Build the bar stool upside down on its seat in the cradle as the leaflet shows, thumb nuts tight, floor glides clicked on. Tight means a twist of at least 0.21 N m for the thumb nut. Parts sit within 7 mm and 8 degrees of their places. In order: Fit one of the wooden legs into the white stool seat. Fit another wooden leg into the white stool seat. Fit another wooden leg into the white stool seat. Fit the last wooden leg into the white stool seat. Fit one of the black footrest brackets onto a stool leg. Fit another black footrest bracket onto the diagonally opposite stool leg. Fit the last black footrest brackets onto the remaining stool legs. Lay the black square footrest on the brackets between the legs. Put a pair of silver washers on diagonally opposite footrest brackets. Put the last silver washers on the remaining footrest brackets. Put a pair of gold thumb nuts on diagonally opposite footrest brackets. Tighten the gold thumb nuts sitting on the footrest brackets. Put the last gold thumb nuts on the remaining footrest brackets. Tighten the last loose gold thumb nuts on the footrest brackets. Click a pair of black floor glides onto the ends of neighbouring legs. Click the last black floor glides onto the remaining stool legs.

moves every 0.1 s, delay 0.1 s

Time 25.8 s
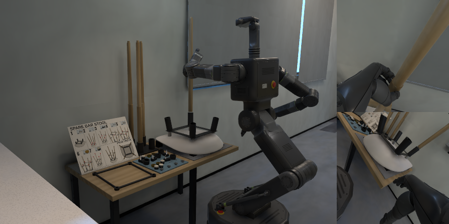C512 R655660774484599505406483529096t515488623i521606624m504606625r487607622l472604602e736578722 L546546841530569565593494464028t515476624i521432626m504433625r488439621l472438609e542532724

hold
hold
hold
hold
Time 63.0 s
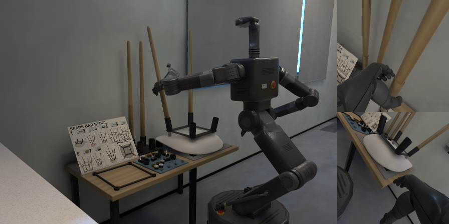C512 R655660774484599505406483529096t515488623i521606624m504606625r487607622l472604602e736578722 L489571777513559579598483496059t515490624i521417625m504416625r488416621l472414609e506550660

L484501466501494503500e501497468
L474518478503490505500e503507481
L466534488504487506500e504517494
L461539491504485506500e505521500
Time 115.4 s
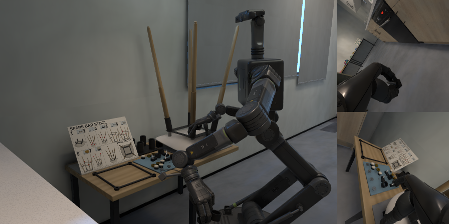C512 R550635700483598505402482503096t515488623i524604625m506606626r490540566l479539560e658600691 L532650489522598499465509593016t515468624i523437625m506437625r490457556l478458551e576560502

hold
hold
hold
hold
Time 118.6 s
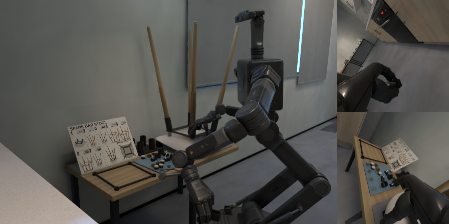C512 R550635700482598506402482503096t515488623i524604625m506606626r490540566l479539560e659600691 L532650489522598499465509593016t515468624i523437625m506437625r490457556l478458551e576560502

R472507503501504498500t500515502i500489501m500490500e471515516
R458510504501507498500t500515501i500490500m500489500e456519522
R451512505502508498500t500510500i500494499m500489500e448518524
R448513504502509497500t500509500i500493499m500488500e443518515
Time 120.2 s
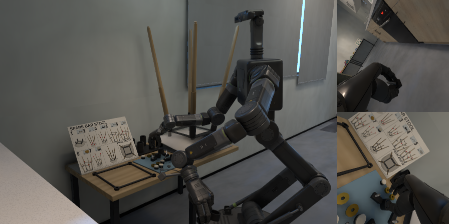C512 R479654700504598521413493549026t515527624i523568625m506568625r490540566l479539559e575602700 L531650489522598499465509593016t515468624i523437625m506437625r490457556l478458551e576560502

R497506500500501500500e495498496
hold
hold
R501499500
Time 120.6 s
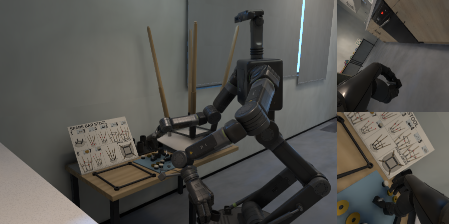C512 R476659700505597522415493552028t515525625i523568625m506568625r490540566l479539560e570600698 L531650489522598499465509593016t515468624i523437625m506437625r490457556l478458551e576560502

R501506500
R502517500
R502526500
R501528500
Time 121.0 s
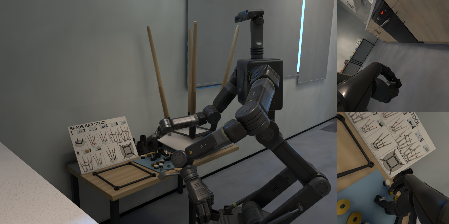C512 R476662700505597522415493552028t515525625i523568625m506568625r490540566l479539560e570600697 L531650489522598499465509593016t515468624i523437625m506437625r490457556l478458551e576560502

R501526499500501501500
R501521500
R501513501
R500505501
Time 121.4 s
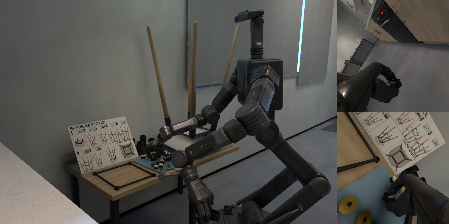C512 R476673700505597522415493552028t515525625i523568625m506568625r490540566l479539560e567599693 L531650489522598499465509593016t515468624i523437625m506437625r490457556l478458551e576560502

hold
hold
Rt501504500i500497500m500497500
Rt501507500i500495500m500495500
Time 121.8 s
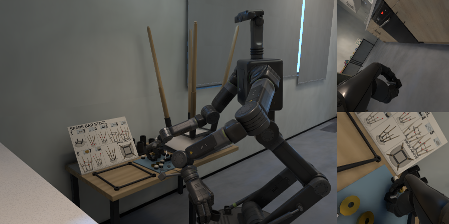C512 R476674700505597522415493552028t514525625i523568625m506568625r490540566l479539560e567599692 L531650489522598499465509593016t515468624i523437625m506437625r490457556l478458551e576560502

Ri500495500m500495500
Rt501508499i500495500m500495500
Rt501503499i500495500m500495500
Rt501506498i500498499m500498499
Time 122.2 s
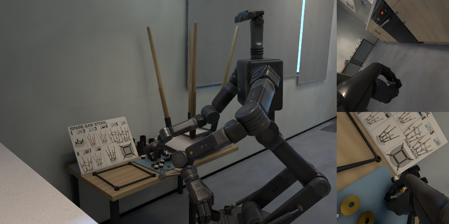C512 R476674700505598522415493552020t514528625i523563626m506563626r490540566l479539560e567599692 L531650489522598499465509593016t515468624i523437625m506437625r490457556l478458551e576560502

Rt502516496i499494498m500495497r500500498l500500498
Rt503525492i498491496m500491495r500500497l501500497 Lt501479493i499511497
Rt503527491i498489496m500489495r500500497
Rr500500497l501501497
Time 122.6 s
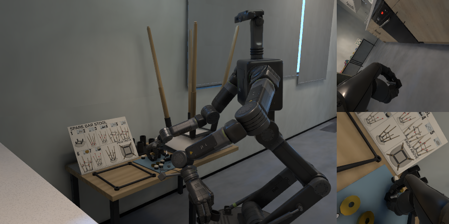C512 R476674700505598522415493552017t514530625i523562625m506562625r490540564l479539558e567599692 L531650489522598499465509593017t515468624i523437625m506437625r490457556l478458551e576560502

Rr500500497
Rr500500497l500500498
Rr500500497l500500498
hold
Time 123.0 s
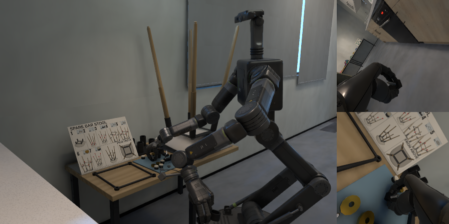C512 R476674700505598522415493552017t514530624i523561625m507562625r490540561l479540555e567599692 L531650489522598499465509593017t514469624i524438625m506437625r490457556l478458551e576560502

R501495501r500501497l500501498 L496492504500503500500
R501487501 L489480509499508500500
R500479501t503522493i499490497m499490496l500501498 L481467514499514501500
R500475500t503518495i499492498m499492497r499501499 L476458517499518501500
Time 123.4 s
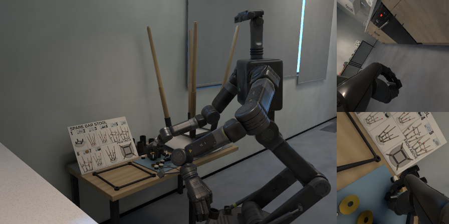C512 R476672700505597522415493552017t514530624i523561625m507562625r490541557l479541552e568599693 L529647490522598498470509595017t514469624i524438625m506437625r490457556l478458551e576559502

R501473500t503519494i499491497m499491496l500501499 L474453520499520501500
R501473500t502521493i499490497m499490496r500501499 L474451521499520501500
R503474499500499500500t502524491i498488496m499489495r500502499 L475450522499520501500
R508475497t503525491m499488495 L476450522499520501500
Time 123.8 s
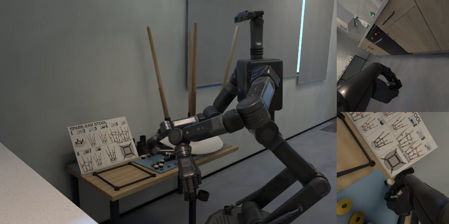C512 R476662700505597522415492552017t515530625i524562625m506562625r490542556l478542551e571601696 L519629497519598491496510599017t514469624i524438625m506437625r490457556l478458551e576553500

R516478494500497499500 L477448522499521501500e498483497
R526482490501495500500e523509512 L478448522499520501500e496483498
R534487486501494500500e529511513 L479447523499520501500
R538491484501494500500 L481448523499519501500
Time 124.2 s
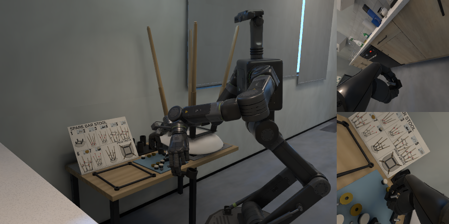C512 R482653697504597522413492549017t515531624i523562625m506562625r490543556l478542551e577603700 L509609506514598485524512596017t514469624i524438625m506437625r490457556l478458551e575547499

R537493483501494500500 L482447523499519501500
R538495484501493499500 L483447523499519501500t502477492m499512495
R538496484501493499500 L483446524499519501500
R539496484501493500500 L484446524499519501500
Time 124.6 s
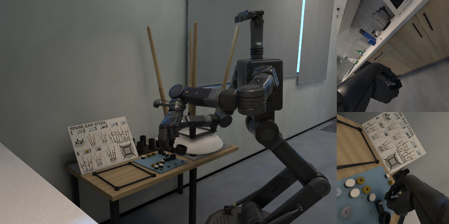C512 R497650690502597524409491541017t515531625i523562625m506562625r490543556l478542551e590608704 L501588515508598480549514586017t514469624i524438625m506437625r490457556l478458551e573542499

R539496485501494500500 L486446524499518501500e491485503
R539496485501494500500e528502510 L487445524499518501500e491483503
R538496486501494500500 L488445524499518502500
R539496486500493500500t502524491 L489445524499518502500
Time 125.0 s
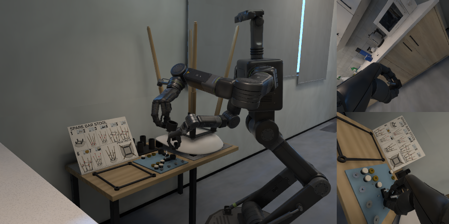C512 R512649684499597526406491532017t515531625i523562625m506562625r490543556l478542551e603610707 L494566524501597478569516571017t514469624i524438625m506437625r490457556l478458551e569536500

R539496487500493499500 L490445523499517501500
R539496488500493499500 L492444522499516501500
R539496488501493500500 L493443523499516502500
R540497489500493500500 L494443523499516502500e487479510
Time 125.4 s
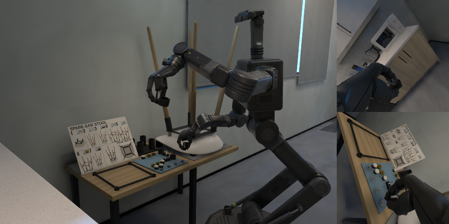C512 R528647678497597526403491522017t515531624i523562625m506562625r490543556l478542551e615609711 L490544533493597477584518552017t514469624i524438625m506437625r490457556l478458551e564530503

R540497490500494499500e527492513 L495444522499515502500e487476512
R540497492500494499500e526490514 L496443522499514502500e487475513
R540498493500493499500e528489515 L498443522499514502500
R541500494499492499500e529487516 L499443521498513502500
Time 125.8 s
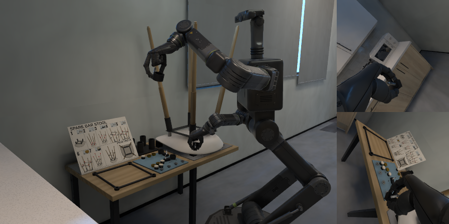C512 R544646674494596526401491513017t515531624i523562625m506562625r490543556l478542551e626606715 L487521542486597478592521532017t514469624i524438625m506437625r490457556l478458551e558521508

R540501495499492499500e527485517 L501443520498513502500e492469516
R540502496499492499500e526482518 L503442520498512502500e496465516
R537502498499493499500e522482517 L504446518499511502500e498468515
R531502499499494499500 L504453516499509502500e499471515
